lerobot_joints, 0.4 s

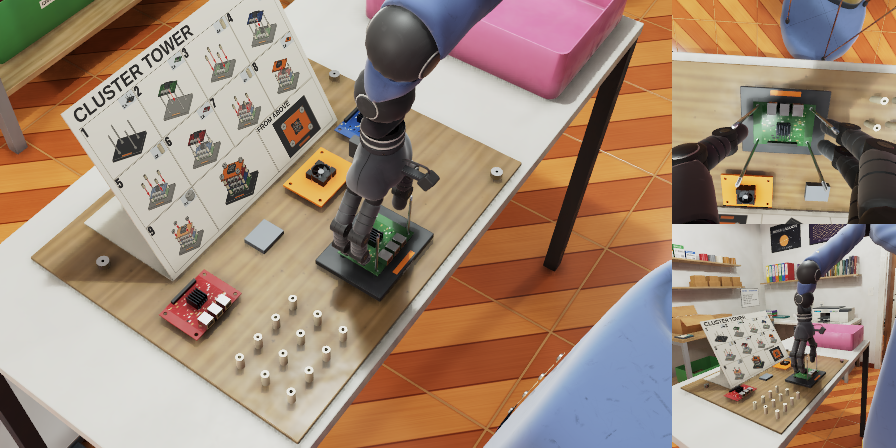R joints 127 21 -123 131 -55 15 86, 545 -45 80, 0 0 -100, -33 95 0, 94, tips 0 -59 177, 15 57 178, -15 57 178. Torso joints 554. Camera -79 463 1088, 51 -35 -78, -57 -82 0
{"j1.pos": 127.0, "j2.pos": 21.2, "j3.pos": -122.8, "j4.pos": 131.4, "j5.pos": -55.2, "j6.pos": 14.8, "j7.pos": 85.7, "grip.pos": 62, "thumb_x.pos": 0.0, "thumb_y.pos": -59.0, "thumb_z.pos": 177.1, "index_x.pos": 15.2, "index_y.pos": 57.4, "index_z.pos": 178.2, "middle_x.pos": -15.2, "middle_y.pos": 57.4, "middle_z.pos": 178.0, "t1.pos": 553.6}

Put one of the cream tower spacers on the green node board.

{"j1.pos": 132.3, "j2.pos": 22.2, "j3.pos": -119.7, "j4.pos": 130.8, "j5.pos": -56.4, "j6.pos": 22.1, "j7.pos": 85.4, "grip.pos": 45, "thumb_x.pos": 0.0, "thumb_y.pos": -50.3, "thumb_z.pos": 177.1, "index_x.pos": 15.2, "index_y.pos": 38.7, "index_z.pos": 178.2, "middle_x.pos": -15.2, "middle_y.pos": 38.7, "middle_z.pos": 178.0, "t1.pos": 553.8}
